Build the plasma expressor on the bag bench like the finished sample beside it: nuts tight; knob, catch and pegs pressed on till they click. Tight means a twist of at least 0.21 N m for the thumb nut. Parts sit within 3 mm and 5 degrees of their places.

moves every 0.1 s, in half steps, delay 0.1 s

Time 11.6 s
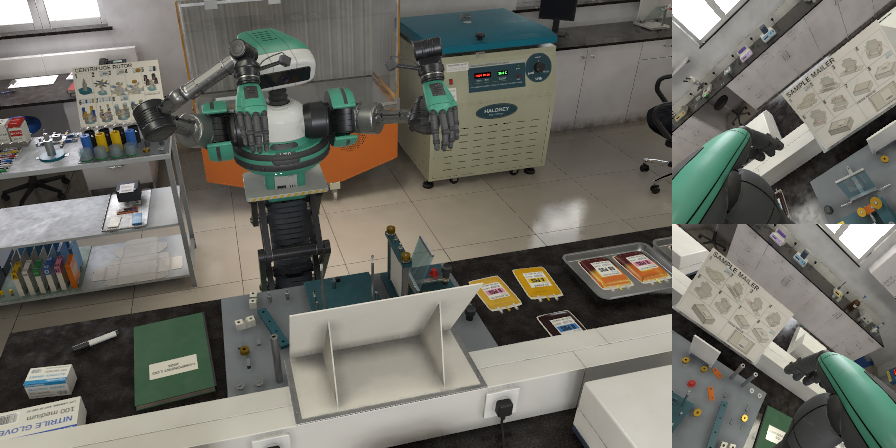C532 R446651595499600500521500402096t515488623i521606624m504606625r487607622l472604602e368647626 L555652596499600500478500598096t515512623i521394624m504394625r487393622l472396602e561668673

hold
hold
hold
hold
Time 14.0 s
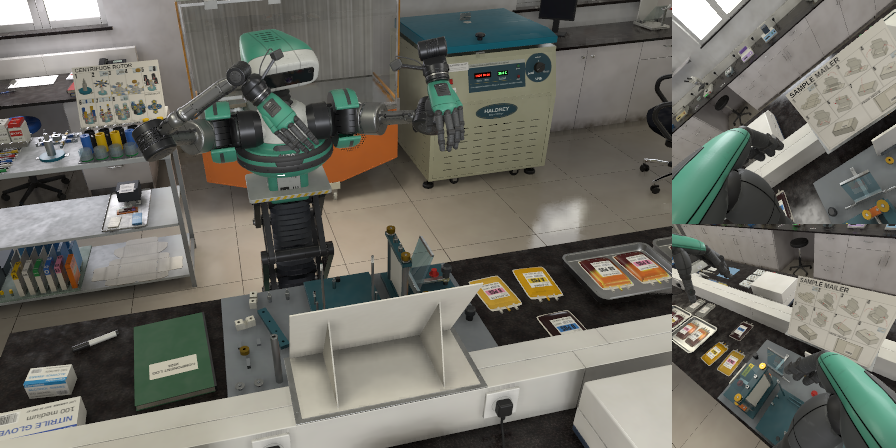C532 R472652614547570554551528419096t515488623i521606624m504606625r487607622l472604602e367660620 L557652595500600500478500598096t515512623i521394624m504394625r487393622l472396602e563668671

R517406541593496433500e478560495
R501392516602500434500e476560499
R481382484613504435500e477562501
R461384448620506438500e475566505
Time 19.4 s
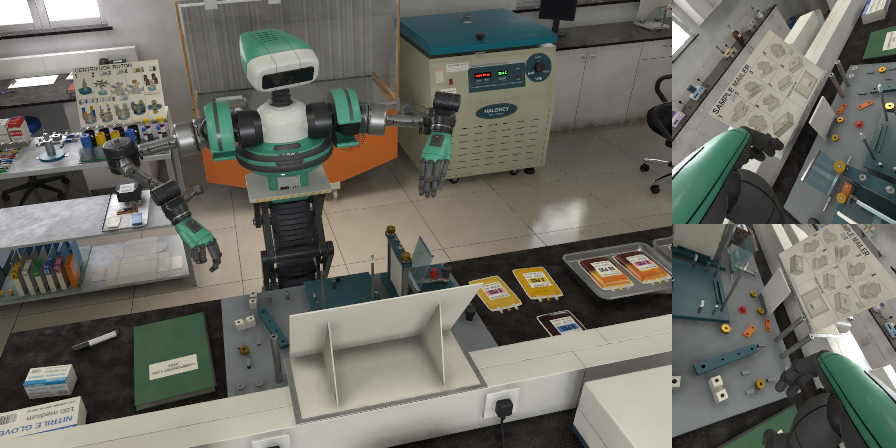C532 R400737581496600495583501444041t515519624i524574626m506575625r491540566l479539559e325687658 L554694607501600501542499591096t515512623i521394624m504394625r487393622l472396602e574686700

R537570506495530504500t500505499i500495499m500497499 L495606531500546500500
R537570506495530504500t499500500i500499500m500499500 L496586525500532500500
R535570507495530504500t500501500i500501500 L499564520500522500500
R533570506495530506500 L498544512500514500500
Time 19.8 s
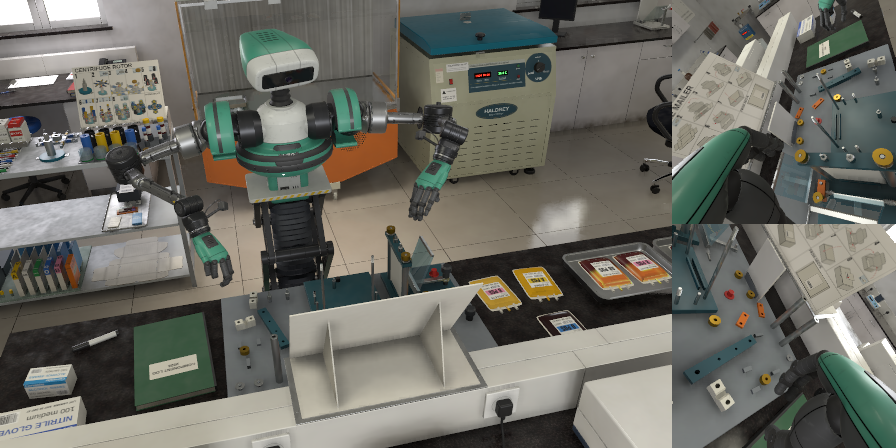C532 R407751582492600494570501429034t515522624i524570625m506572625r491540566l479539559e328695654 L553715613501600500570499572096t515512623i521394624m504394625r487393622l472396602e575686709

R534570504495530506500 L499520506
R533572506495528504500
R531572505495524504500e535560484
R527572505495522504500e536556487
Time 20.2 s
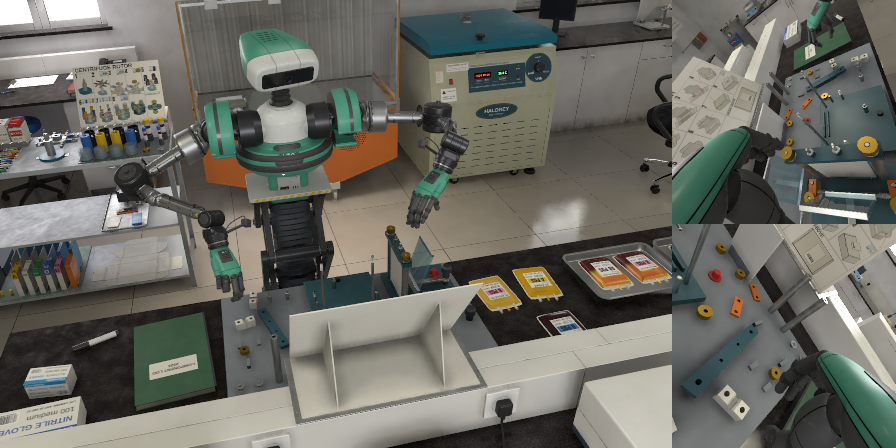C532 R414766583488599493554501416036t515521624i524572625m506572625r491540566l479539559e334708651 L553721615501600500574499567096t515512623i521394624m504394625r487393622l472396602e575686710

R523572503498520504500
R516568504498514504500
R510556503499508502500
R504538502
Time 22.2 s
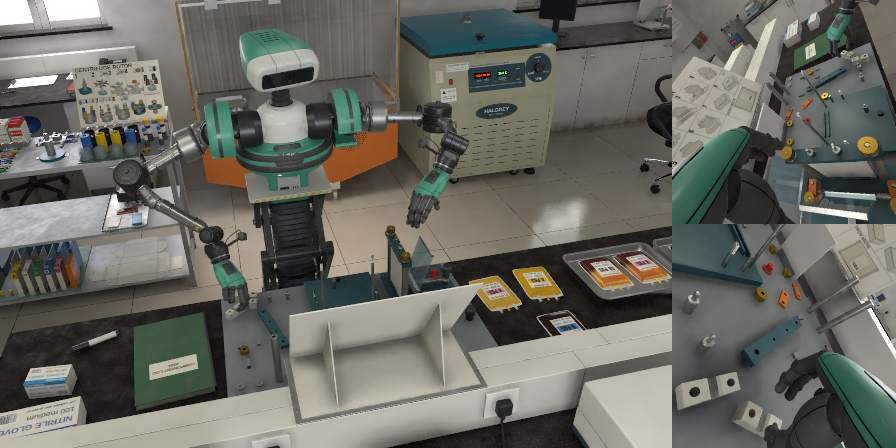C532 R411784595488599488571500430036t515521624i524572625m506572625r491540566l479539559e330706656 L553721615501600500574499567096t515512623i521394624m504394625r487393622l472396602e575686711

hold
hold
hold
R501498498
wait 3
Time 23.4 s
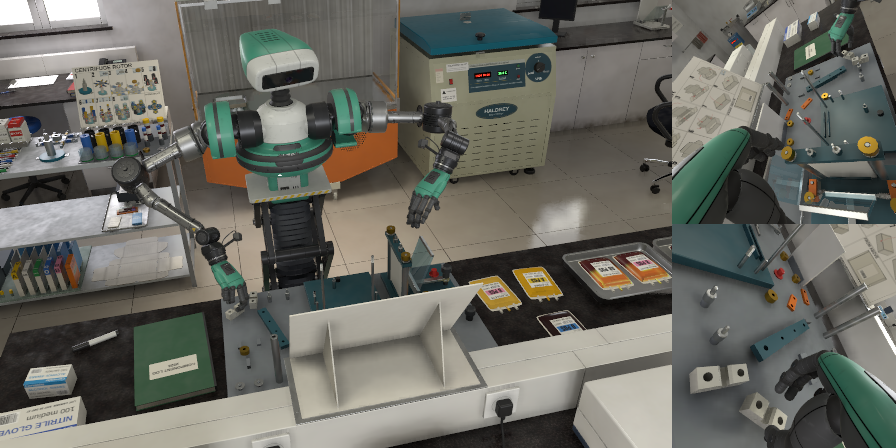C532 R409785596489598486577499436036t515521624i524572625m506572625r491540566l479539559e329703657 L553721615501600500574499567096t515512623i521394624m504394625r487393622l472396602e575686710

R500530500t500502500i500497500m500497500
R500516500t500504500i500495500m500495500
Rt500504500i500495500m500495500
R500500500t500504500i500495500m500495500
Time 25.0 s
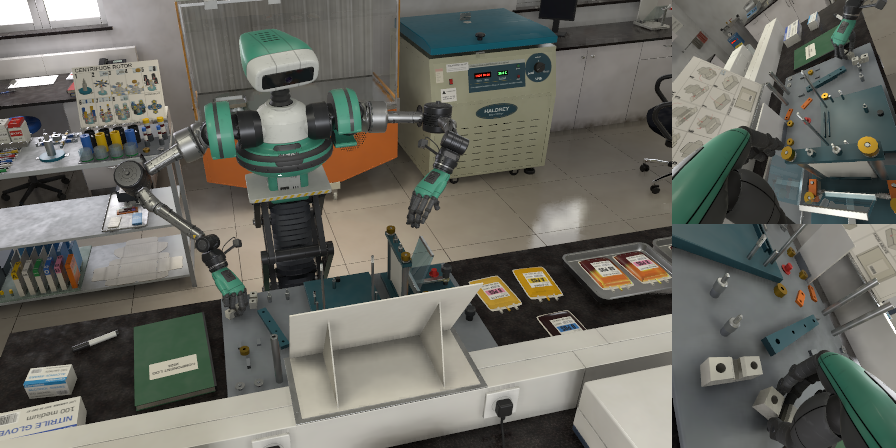C532 R410791597490599487577499437017t516530624i523562625m506562625r491540562l479539555e330706657 L553721615501600500574499567096t515512623i521394624m504394625r487393622l472396602e575686710

R553446507500488500500
R582450511500482500500t501519494r500501497l500500498
R606456512500478500500
R622466516500474500500e559558447
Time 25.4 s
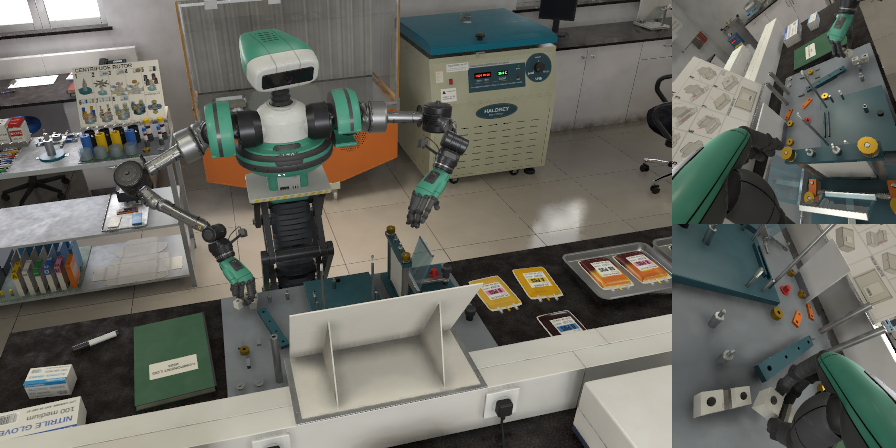C532 R419781598491599486582499442017t515530624i524562626m507562625r490540559l479540553e331707654 L553721615501600500574499567096t515512623i521394624m504394625r487393622l472396602e575686710

R627470516500472500500r499501499l500501499
R627472516500470500500
R629472517500470500500
R629474517500468500500m499491497r500501499l500501499
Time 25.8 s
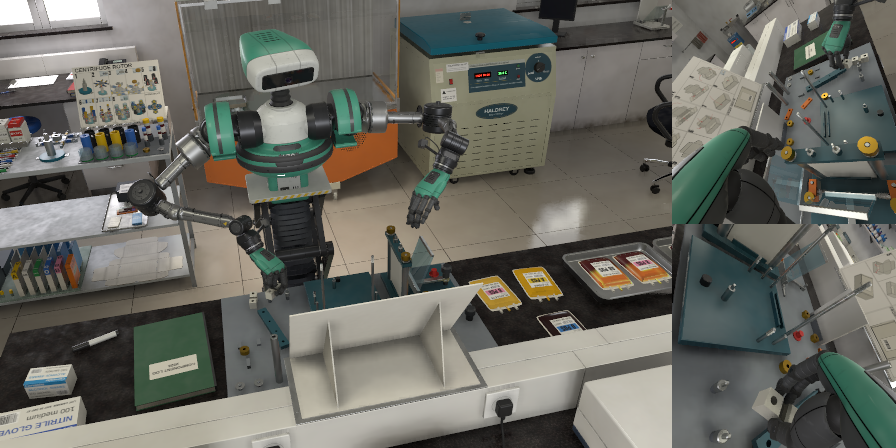C532 R444775601494599484591499459017t515530624i524562626m507562625r490541557l479541552e345719644 L553721615501600500574499567096t515512623i521394624m504394625r487393622l472396602e575686710

R630474518500466500500
R629476517501466498500
R628476519499466497500
R628476519499466497500e612500457
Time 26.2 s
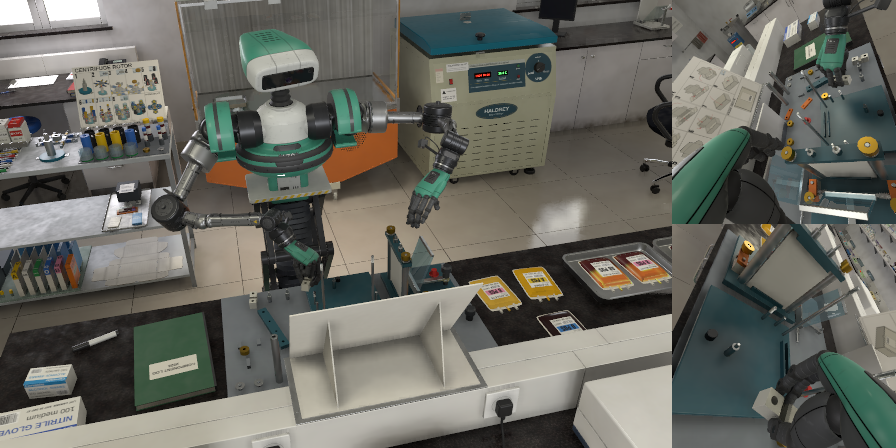C532 R470770604497599483598500481017t515530624i524562626m506562625r490542556l478541551e365726633 L553721615501600500574499567096t515512623i521394624m504394625r487393622l472396602e575686710

R629478520498468499500e617492462
R628480519500470500500
R621484518500470500500
R608490509501474498500
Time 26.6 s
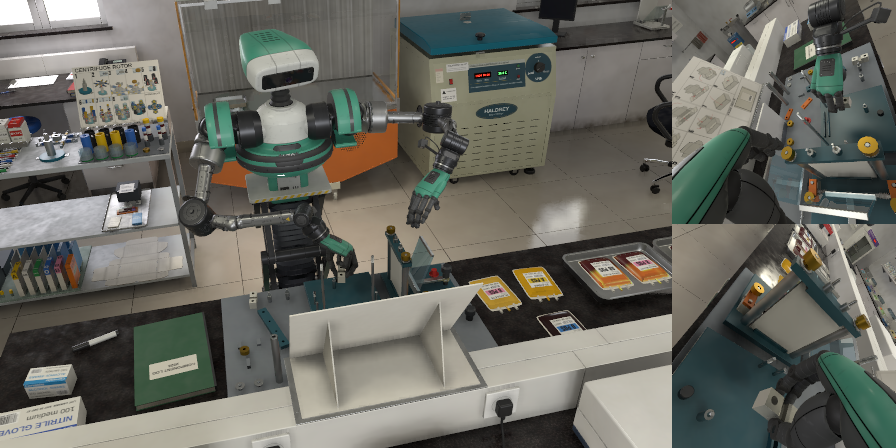C532 R495766608500598483600500503017t515530624i524562626m506562626r490542556l478542551e388725625 L553721615501600500574499567096t515512623i521394624m504394625r487393622l472396602e575686710

R590500500499478497500
R564518486499484497500
R540534480499488497500
R516540481
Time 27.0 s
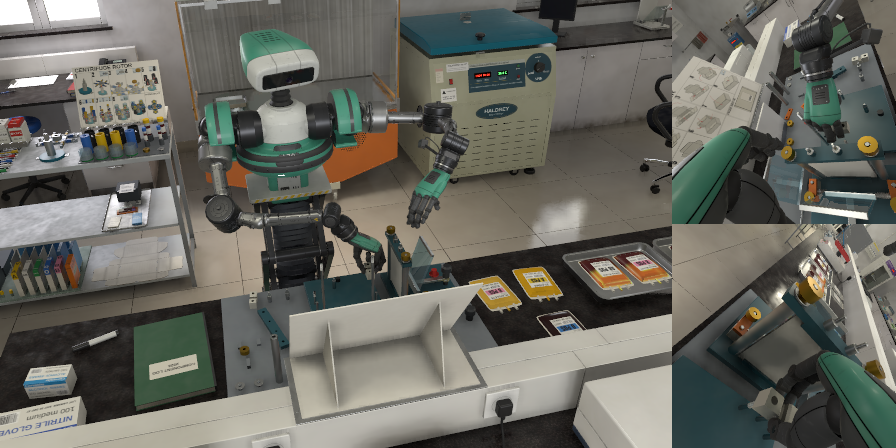C532 R515766608503598483598500520017t515530624i524562626m506562626r490542556l478542551e407722624 L553721615501600500574499567096t515512623i521394624m504394625r487393622l472396602e575686710

R505536491
R499522497500500500500
hold
hold
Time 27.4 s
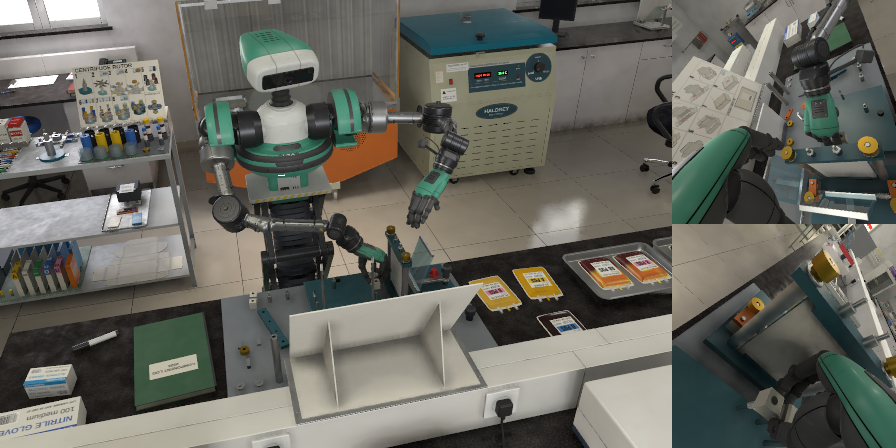C532 R517773606504598483598500522017t515530624i524562626m506562626r490542556l478542551e411723626 L553721615501600500574499567096t515512623i521394624m504394625r487393622l472396602e575686710

hold
R498502499499500497500
R499504502500500496500
R499508502500500496500
R499508502
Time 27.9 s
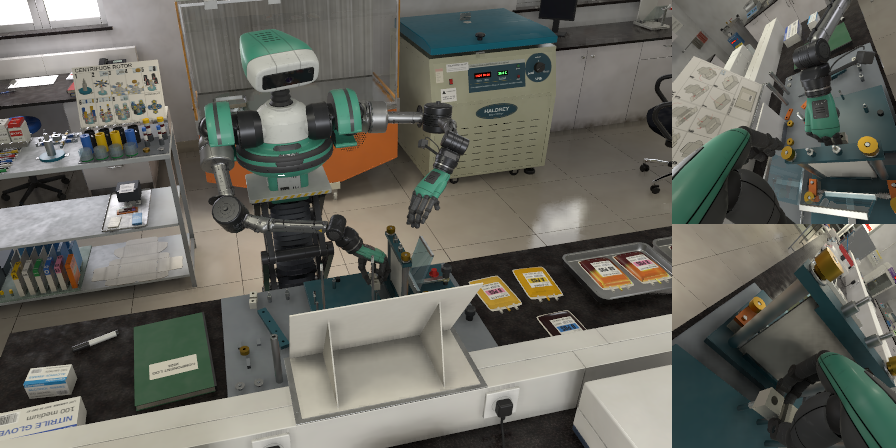C532 R517773606506598483597498522017t515530624i524562626m506562626r490542556l478542551e410724626 L553721615501600500574499567096t515512623i521394624m504394625r487393622l472396602e575686710

R498510499
R500508500
R500506500
hold
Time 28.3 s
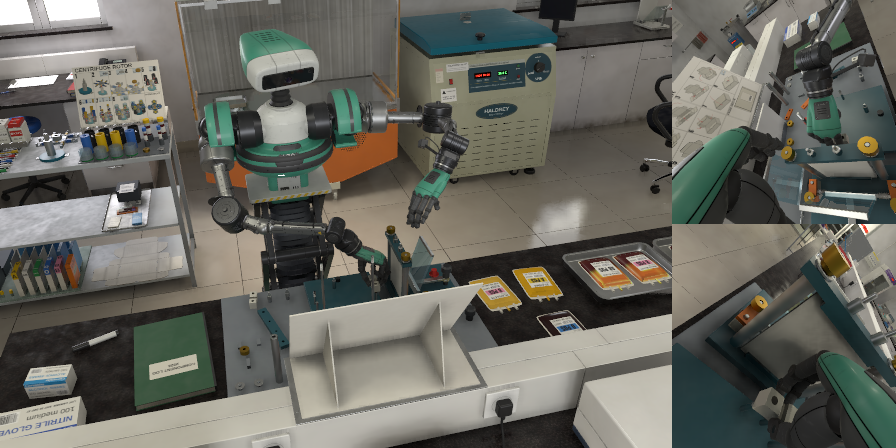C532 R517775606507598483597497522017t515530624i524562626m506562626r490542556l478542551e410725627 L553721615501600500574499567096t515512623i521394624m504394625r487393622l472396602e575686710

hold
hold
R498514499
R498530499
R498540499
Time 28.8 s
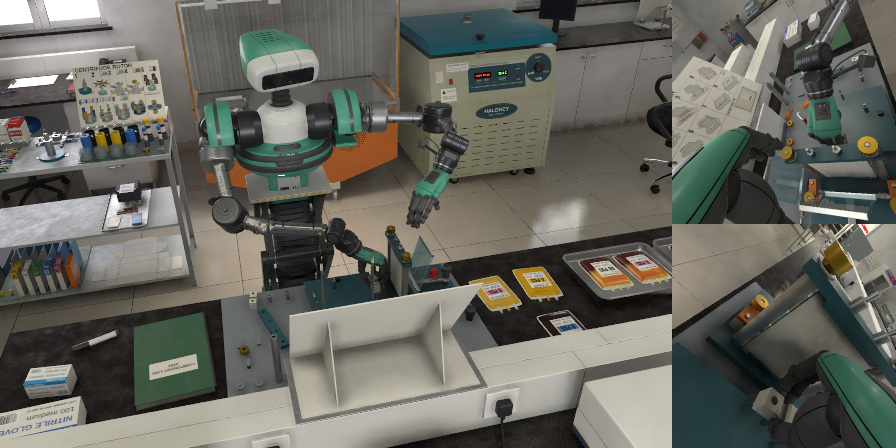C532 R517776606507598483597497522017t515530624i524562626m506562626r490542556l478542551e410725627 L553721615501600500574499567096t515512623i521394624m504394625r487393622l472396602e575686710

R498542499
R498540499
R498532499t502514496i498492497m500493497r500501500
R498518499t501505499i499497499m500497499
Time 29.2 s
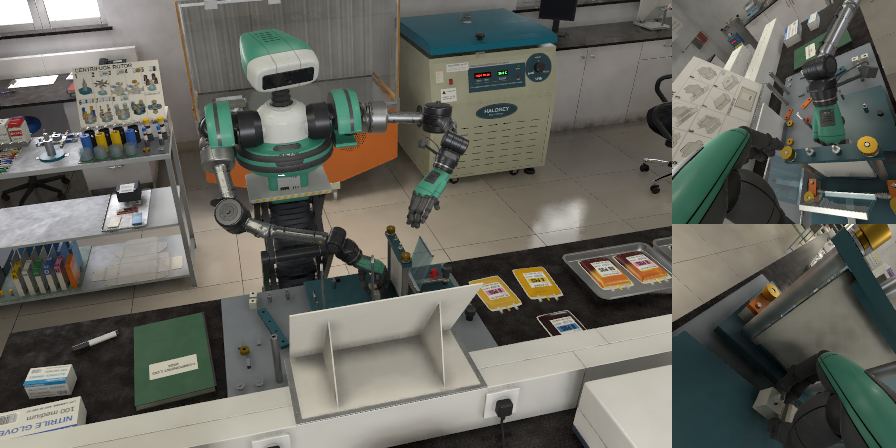C532 R517784606507598483597497522017t515530624i524562626m506562626r490542556l478542551e411727629 L553721615501600500574499567096t515512623i521394624m504394625r487393622l472396602e575686711

Rt500499500i500501500m500501500r500499500
Rt500499500m500501500r500499500
Rt500498500i500502500m500502500
Rt500498500i500502500m500502500
Rt500494500i500507500m500506500r500500501l500499501
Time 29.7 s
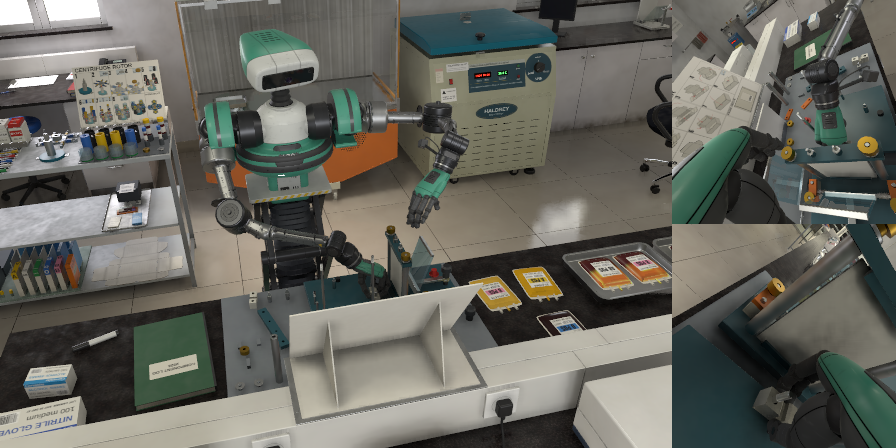C532 R517787606507598483597497522021t515528624i524564626m506564626r490542556l478541551e411728630 L553721615501600500574499567096t515512623i521394624m504394625r487393622l472396602e575686710

Rt500496500m500506499r500498503l501497503
Ri500504499m500504499r500499506l500498505
hold
Ri500499500r500500503l500500502
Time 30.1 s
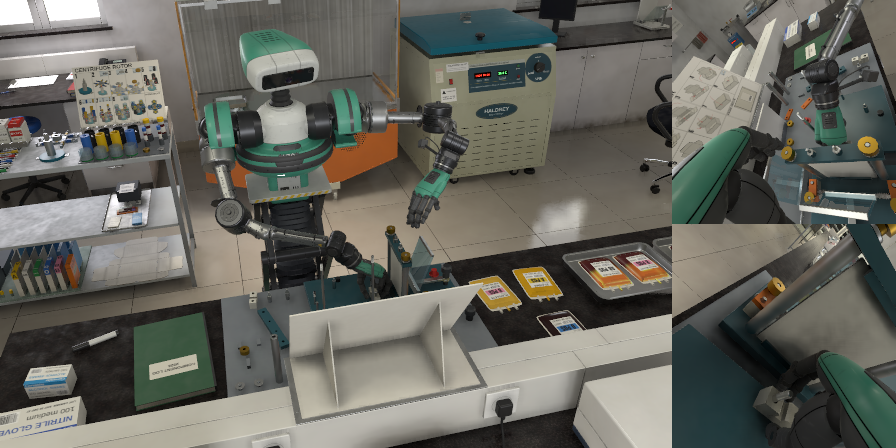C532 R517787606507598483597497522032t515524624i524571626m506570625r490540559l479539554e411728630 L553721615501600500574499567096t515512623i521394624m504394625r487393622l472396602e575686710

Rr500500502l500501503
Rr500500502
Rr500500502
Rr500500502l501500501
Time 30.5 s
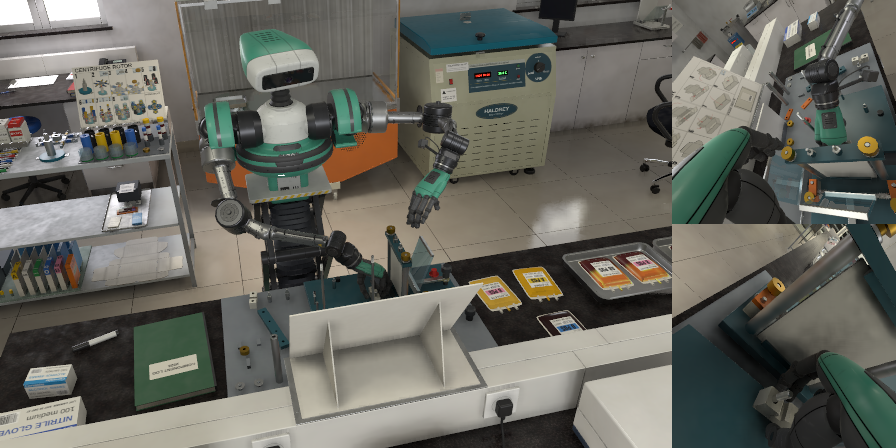C532 R517787606507598483597497522031t515524624i524570626m506570625r490540563l478540558e411728630 L553721615501600500574499567096t515512623i521394624m504394625r487393622l472396602e575686710

Rr500500502
R500488500
R500466500l500499501
R496446503t500498500i500503499m500502500
R491438509501502498500
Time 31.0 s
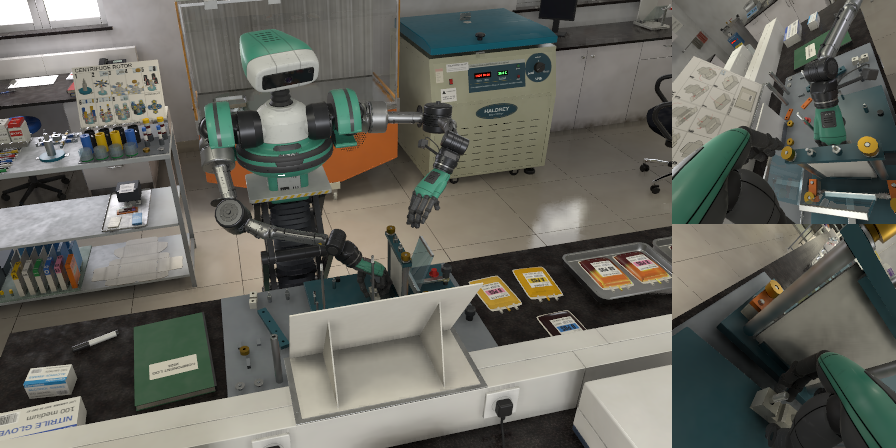C532 R517784606507598483597497522031t515524624i524570626m506570625r490540566l479540559e411728629 L553721615501600500574499567096t515512623i521394624m504394625r487393622l472396602e575686710

R471440517i500502500e458488481
R442446520501502498500
R411458519502504496500
R385476517503506495500
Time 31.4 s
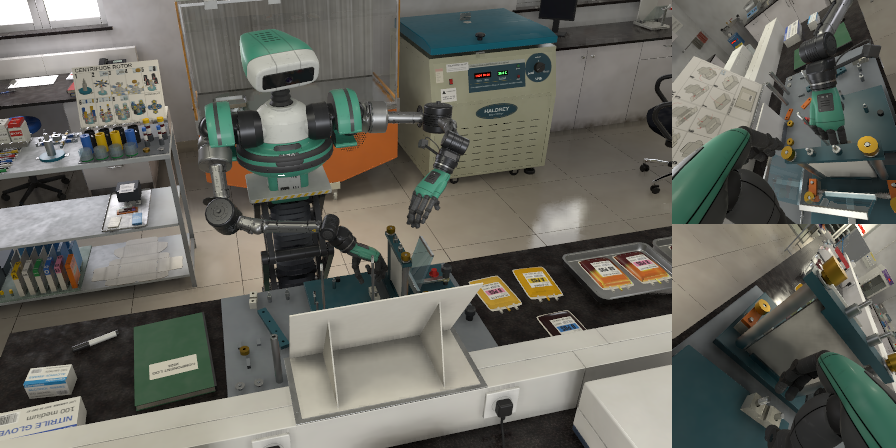C532 R511772608508598483598496521035t515522624i524572625m506572625r490540566l478539560e403725626 L553721615500600500574499567096t515512623i521394624m504394625r487393622l472396602e575686710

R370488511503506495500
R363498508502504496500
R362502505503504495500
R363506503503506495500
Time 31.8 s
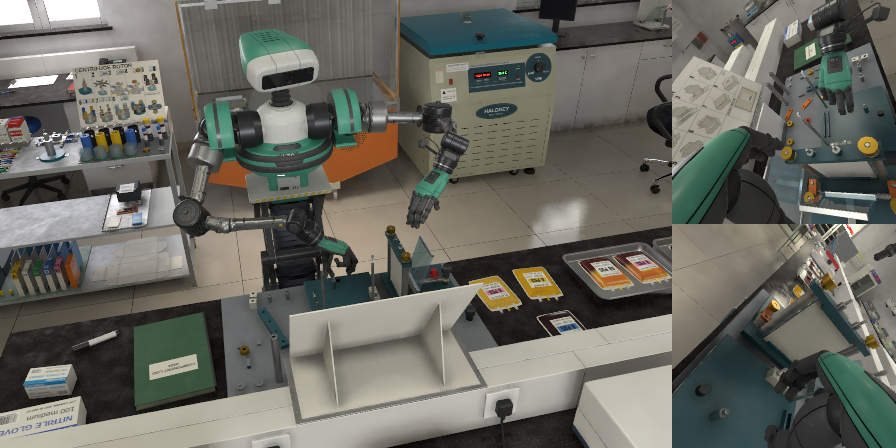C532 R487768611511598483598492518035t515522624i524572625m506572625r490540566l478539560e377727628 L553721615501600500574499567096t515512623i521394624m504394625r487393622l472396602e575686710

R361508502503506495500
R361510502502506496500
R361512502501504494500e383432561
R364514501501504494500
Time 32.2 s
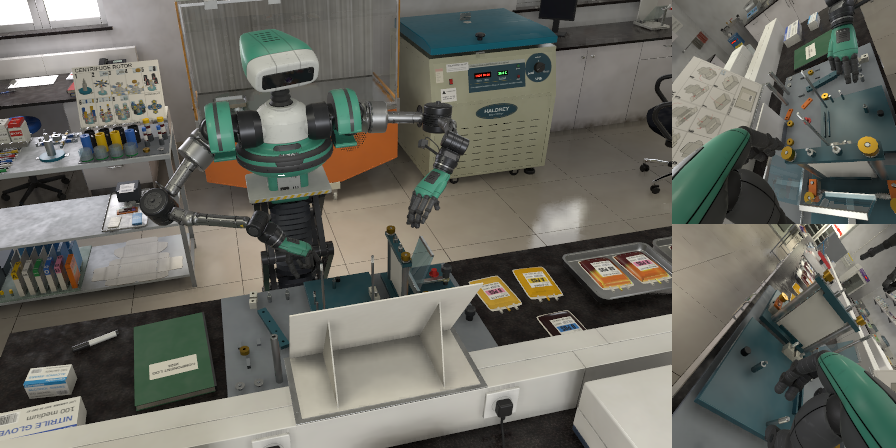C532 R461769612514598484598488513035t515522624i524572625m506572625r490540566l478539560e350720639 L553721615500600500574499567096t515512623i521394624m504394625r487393622l472396602e575686711

R367518501503506495500
R371522501502506496500
R387530500502504496500
R412540500
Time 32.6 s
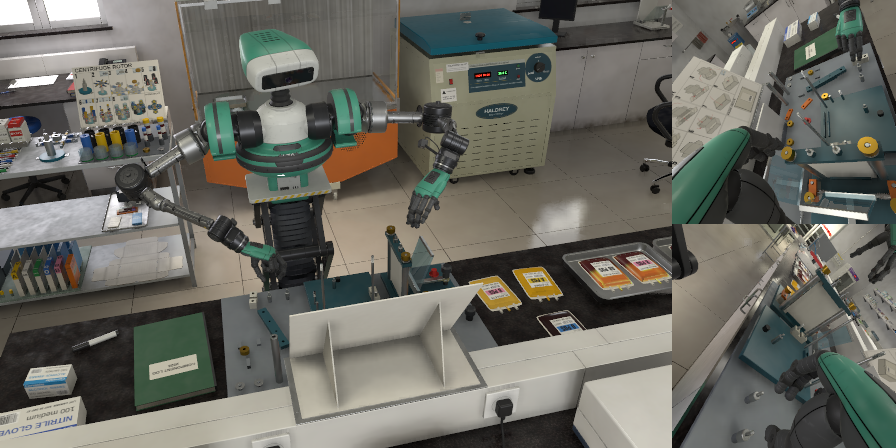C532 R434773613518597484598483510035t515522624i524572625m506572625r490540566l478539560e331704652 L553721615501600500574499567096t515512623i521394624m504394625r487393622l472396602e575686711

R442544499501502498500
R470542500
R488530501
R497516501
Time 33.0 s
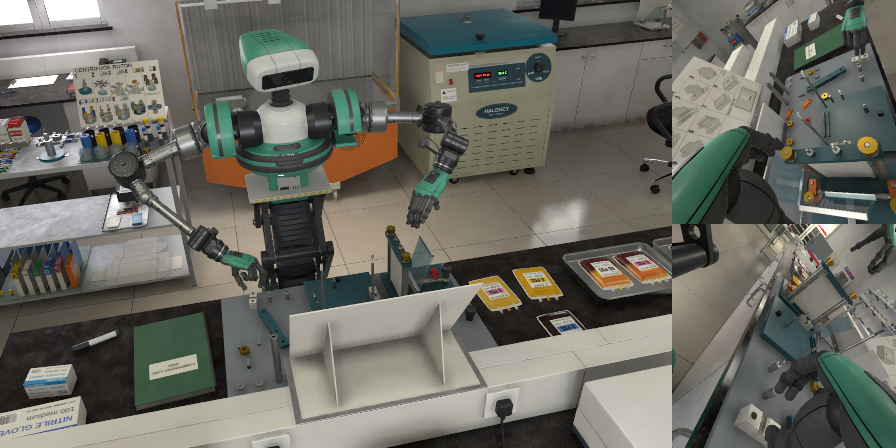C532 R421781612519597484598482508035t515522624i524572625m506572625r490540566l478539560e327699657 L553721615501600500574499567096t515512623i521394624m504394625r487393622l472396602e575686710

hold
R500500500
hold
hold
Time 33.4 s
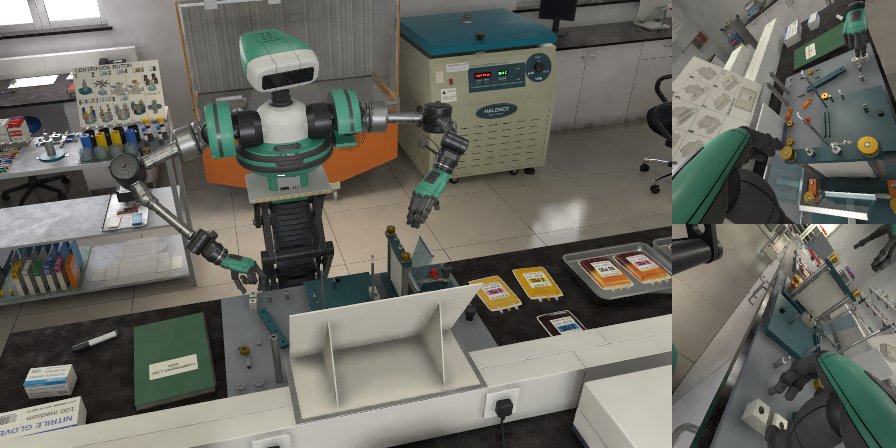C532 R421783613519597484598482508035t515522624i524572625m506572625r490540566l478539560e328700657 L553721615501600500574499567096t515512623i521394624m504394625r487393622l472396602e575686710

hold
R502512501
R503524499
R503530499502500501500
R501528498
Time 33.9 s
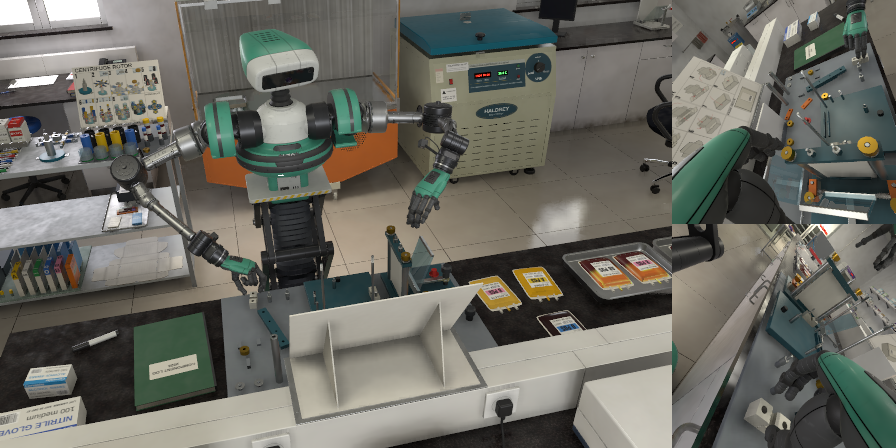C532 R421785613519597484598482508035t515522624i524572625m506572625r490540566l478539560e328702657 L553721615501600500574499567096t515512623i521394624m504394625r487393622l472396602e575686710

R500524500
R499520502t500503500i500497500m500498500
R499512502t500505500i500495500m500495500
Ri500495500
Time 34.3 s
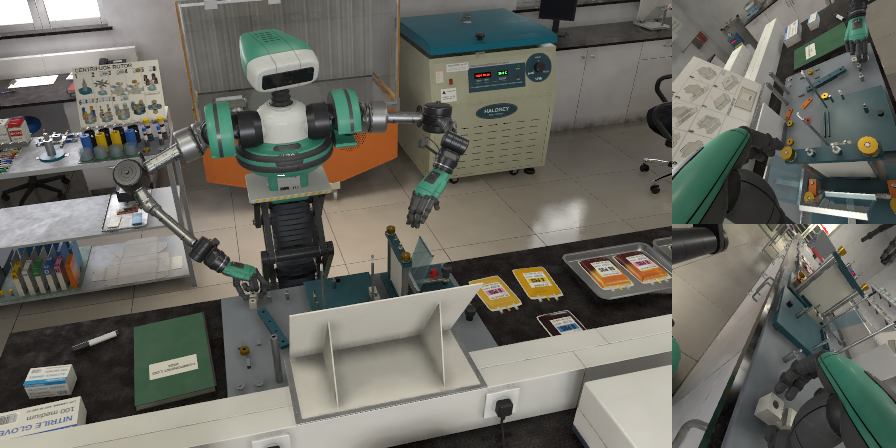C532 R421790612519597485598482508035t515522624i524571625m506572625r490540566l478539560e330705656 L553721615501600500574499567096t515512623i521394624m504394625r487393622l472396602e575686710

Rt500504500i500495500m500495500
Rt500504500i500495500m500495500
Ri500495500
Rt500504500i500494500m500495500
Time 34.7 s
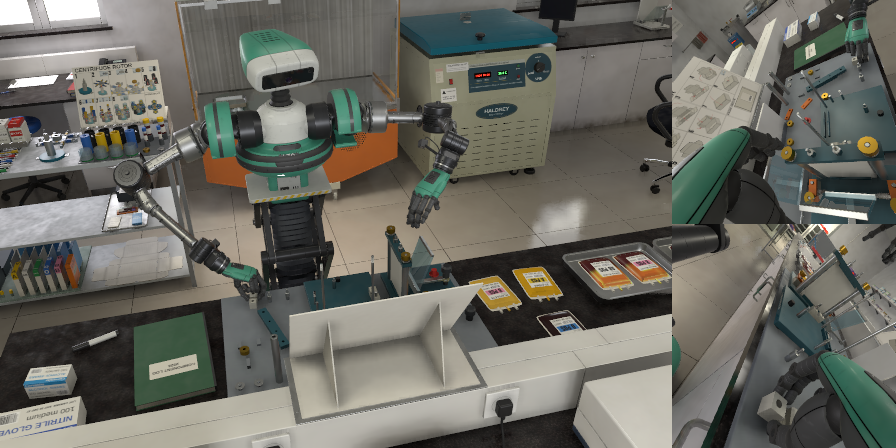C532 R421791613519597485598482508022t515528624i524565626m506566625r490540566l478539560e330706656 L553721615501600500574499567096t515512623i521394624m504394625r487393622l472396602e575686710

Rt500499500i500499500m500495500
Rm500495500
Rt501508498i499495499m500498499r500500499
Rt502517495i498491497m500496497r500500497l501500498
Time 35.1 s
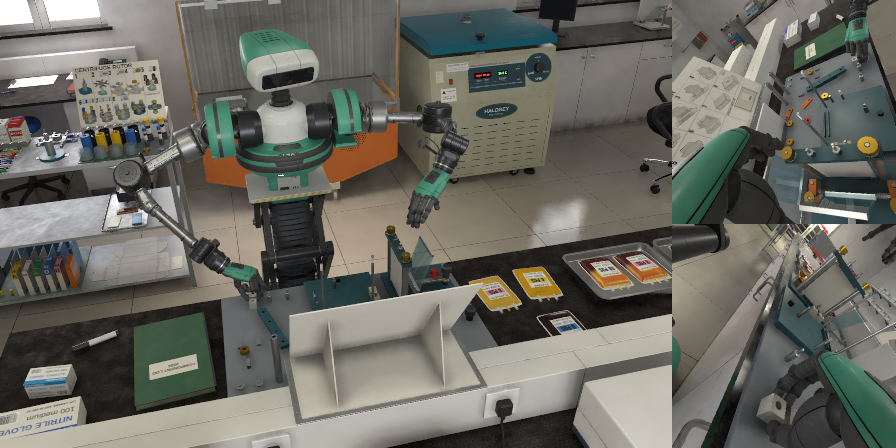C532 R421791613519597485598482508020t514527625i524562626m506561626r490540566l478539560e330706656 L553721615501600500574499567096t515512623i521394624m504394625r487393622l472396602e575686710

hold
R501496498m500495498r500500497l501501497
R504482497t502515496m499494498r500500497
R509462496i499491498r500500497l501500497
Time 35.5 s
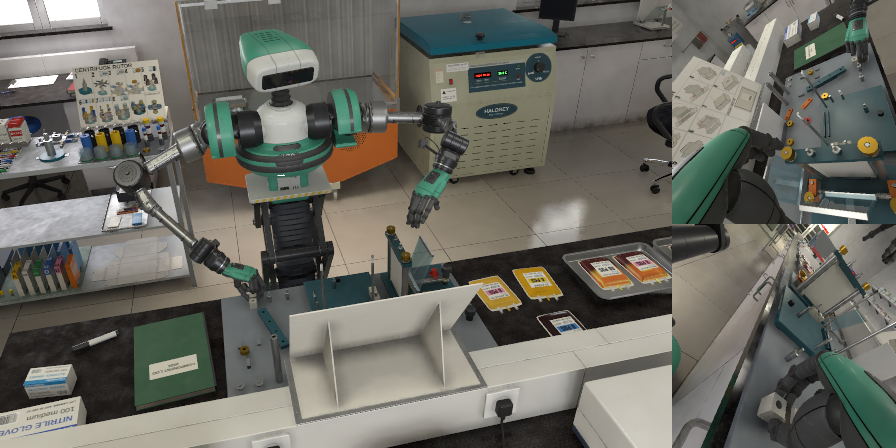C532 R421791612519597485598482508017t515530624i523561625m507562625r490540563l479539557e330706656 L553721615501600500574499567096t515512623i521394624m504394625r487393622l472396602e575686710

R526442493500498500500r500500497l500500498
R546428486500494500500t502516495i499491497r500500497l500500498
R579426478500492500500m500494497l500500498
R606432469500492500500t502517495r500501498l500501498e548540442
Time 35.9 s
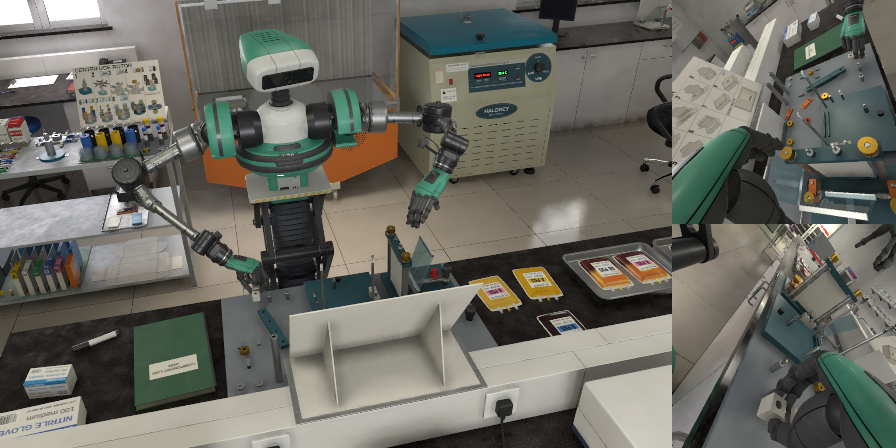C532 R426781611519597485598482510017t514530624i524561626m506562625r491540559l479540554e330704655 L553721615501600500574499567096t515512623i521394624m504394625r487393622l472396602e575686710

R624442465500492500500e570552426
R629452464500490500500e586552421
R628464467500490500500t502519494i498490497m500493497r499501499l500501499e598548425
R620474468498492499500t502520494i498489497m500492497
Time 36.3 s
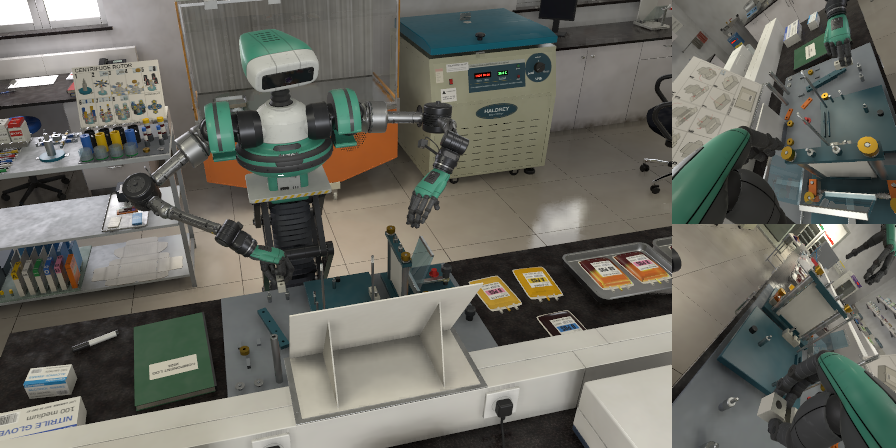C532 R449769604520597486597483516017t514530624i524561625m506562625r491541558l479541552e342713641 L553721615501600500574499567096t515512623i521394624m504394625r487393622l472396602e575686710

R599494475499494497500r499501499l500501499
R573516481499494497500i498489496r500501499
R540530489
R516532495
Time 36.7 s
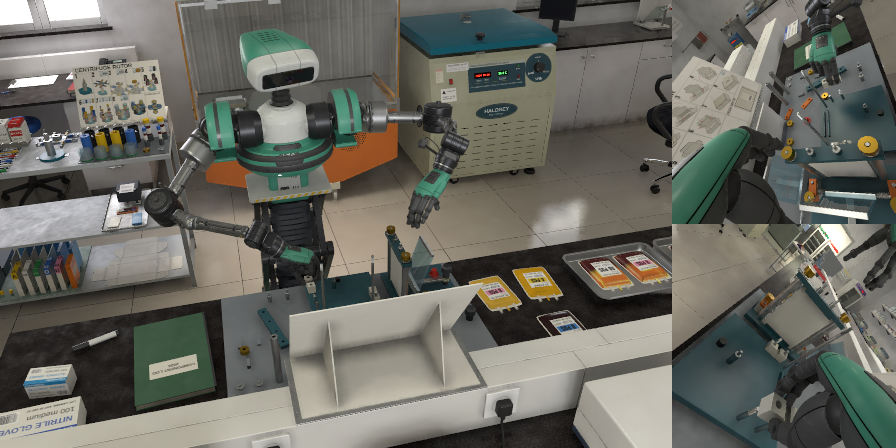C532 R469767599521597488596482521016t514530624i524561626m506562625r490542557l478542552e360720631 L553721615501600500574499567096t515512623i521394624m504394625r487393622l472396602e575686710

R503522499
hold
hold
hold
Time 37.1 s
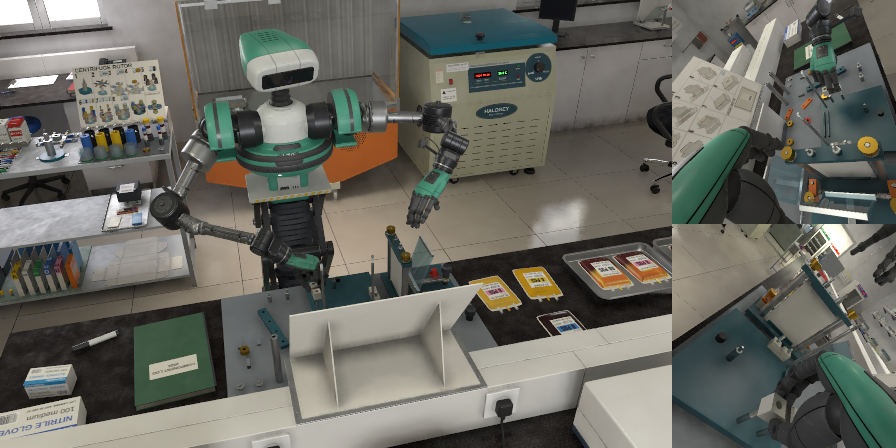C532 R471772598521597487596482521016t514530624i523561626m506562625r490542556l478542551e363722631 L553721615501600500574499567096t515512623i521394624m504394625r487393622l472396602e575686710

R501502503499510502500
R501506503498518504500
R500508504
R499508502499506502500
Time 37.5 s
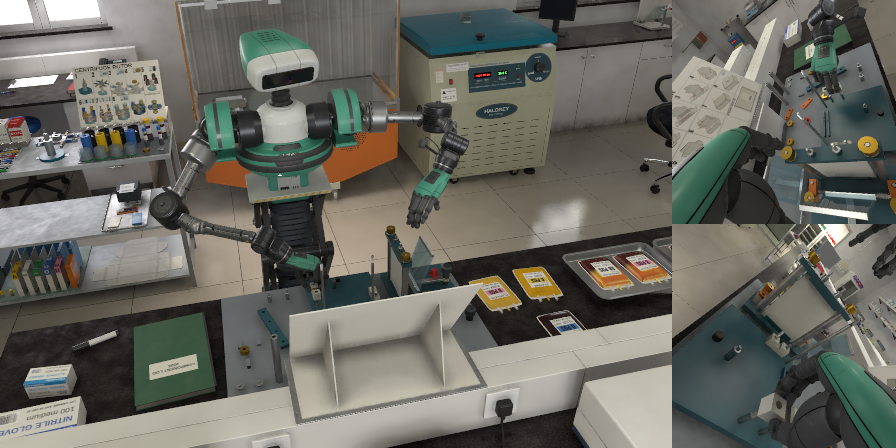C532 R471773598519597485598483514016t514530624i523561626m506562625r490542556l478542551e362722631 L553721615501600500574499567096t515512623i521394624m504394625r487393622l472396602e575686711

R500510500
R500510500
R500508500
hold
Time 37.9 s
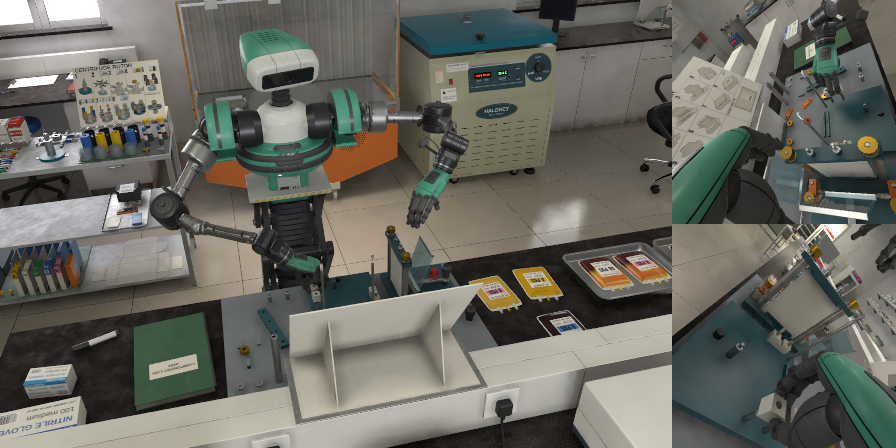C532 R471775599518597485598484513016t514530624i523561626m506562625r490542556l478542551e362723632 L553721615501600500574499567096t515512623i521394624m504394625r487393622l472396602e575686711

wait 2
Rt504519494r500501499
R500500500
R500514500
R499530502
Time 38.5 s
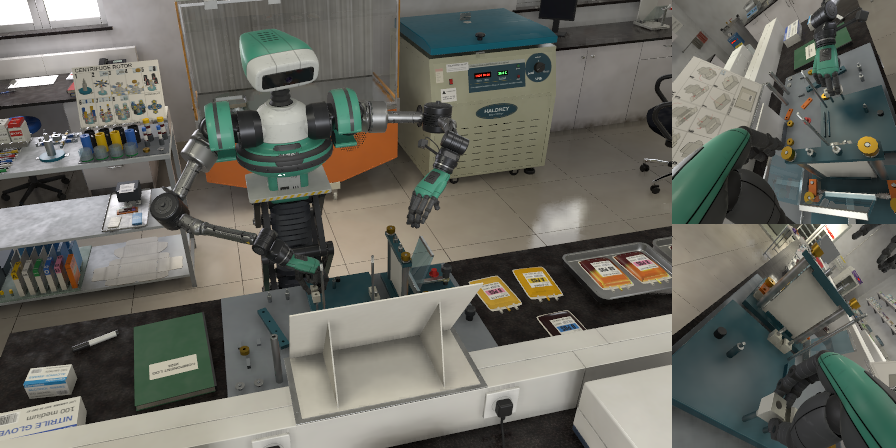C532 R471775599518597485598484513016t515530624i523561626m506562625r490543556l478542551e363723632 L553721615501600500574499567096t515512623i521394624m504394625r487393622l472396602e575686711

R499540502
R498540499
R497536501
R497530501t502515496i499492498m499494498
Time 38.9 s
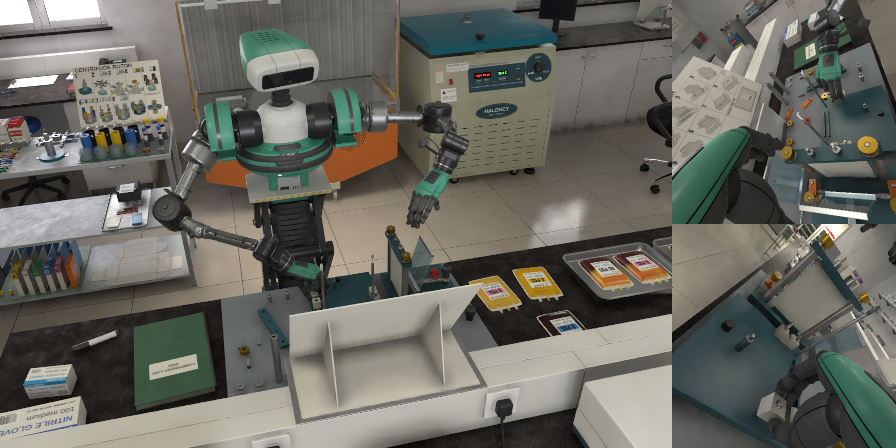C532 R471782599518597485598484513016t515530624i523561626m506561625r490543556l478542551e364725633 L553721615501600500574499567096t515512623i521394624m504394625r487393622l472396602e575686711

R500518500t501505499i500497499m500498499
Rt500499500i500501500m500501500
Rt501499500i500501500
Rt501498500i499502500m500502500
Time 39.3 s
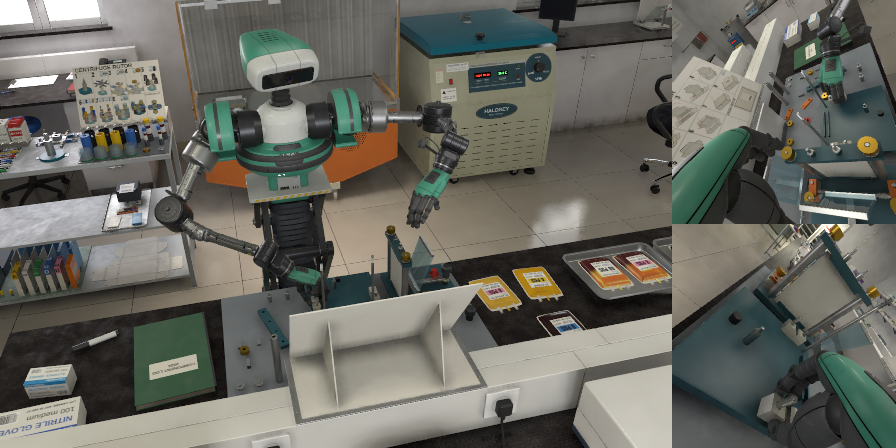C532 R471786599518597485598484513019t514529624i524562626m506563625r490543556l478542551e365727634 L553721615501600500574499567096t515512623i521394624m504394625r487393622l472396602e575686711

Rt501498500i500502500m500502500
Rt500494500i500507500m500506500r500499501l500499501
Rt500496500m500506500r500499502l500500503
Rt500498500r500498506l500499504
Rr500499504
